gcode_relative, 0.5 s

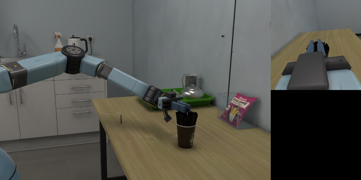R 817 476 907, 87 -50 0, -50 -87 0, 14. Camera 1141 -512 1217, -48 85 -22, 87 49 0

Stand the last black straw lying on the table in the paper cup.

G91 G1 X-40.8 Y15.8 Z19.5 A5.1 B5.3 C-1.5 S0.0
